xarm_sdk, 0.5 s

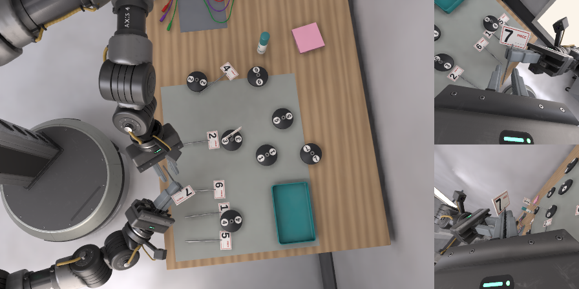R 524 324 152, 6 96 26, 57 18 -80, 3. L 488 342 154, 49 -26 -83, -31 -94 12, 22. Camera 623 359 1037, -10 12 -99, 78 63 0
right.set_servo_cartesian([524.3, 324.4, 152.1, -71.8, -32.7, -13.5])
right.set_gripper_position(22)
left.set_servo_cartesian([488.4, 341.5, 153.7, 172.0, -32.6, -13.7])
left.set_gripper_position(169)

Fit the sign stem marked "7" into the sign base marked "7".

right.set_servo_cartesian([526.3, 320.1, 150.8, -71.9, -38.2, -13.9])
right.set_gripper_position(0)
left.set_servo_cartesian([531.0, 416.9, 203.7, 174.1, -37.5, -10.8])
left.set_gripper_position(478)
